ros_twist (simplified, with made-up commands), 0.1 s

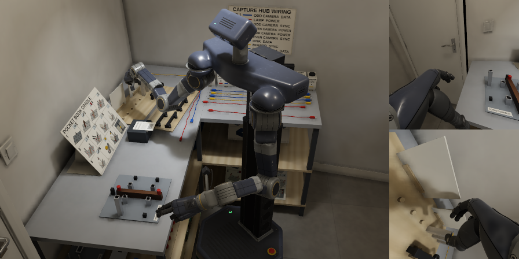R 123 -865 156, -53 -36 -77, 57 -82 -1, 38, tips 15 20 124, 24 73 125, 7 73 125, -10 40 66, -22 39 60. L 502 173 198, 15 -58 -80, -95 15 -28, 96, tips 15 12 123, 23 -106 124, 6 -106 125, -10 -40 66, -21 -39 60. Base. Camera 925 1011 1260, -44 -67 -60, -82 57 -5

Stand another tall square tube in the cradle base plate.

right_twist: {linear: {x: -0.130, y: -0.124, z: -0.027}, angular: {x: -0.04, y: 0.04, z: -0.05}}
right_gripper: {position: 0.038}
right_thumb: {thumb_x: 0.000, thumb_y: 0.000, thumb_z: 0.000}
right_index: {index_x: 0.000, index_y: 0.000, index_z: 0.000}
right_middle: {middle_x: 0.000, middle_y: 0.000, middle_z: 0.000}
right_ring: {ring_x: 0.000, ring_y: 0.000, ring_z: 0.000}
right_little: {little_x: 0.000, little_y: 0.000, little_z: 0.000}
left_twist: {linear: {x: 0.000, y: 0.000, z: 0.000}, angular: {x: 0.00, y: 0.00, z: 0.00}}
left_gripper: {position: 0.096}
left_thumb: {thumb_x: 0.000, thumb_y: 0.000, thumb_z: 0.000}
left_index: {index_x: 0.000, index_y: 0.000, index_z: 0.000}
left_middle: {middle_x: 0.000, middle_y: 0.000, middle_z: 0.000}
left_ring: {ring_x: 0.000, ring_y: 0.000, ring_z: 0.000}
left_little: {little_x: 0.000, little_y: 0.000, little_z: 0.000}
cmd_vel: {linear: {x: 0.000, y: 0.000}, angular: {z: 0.00}}
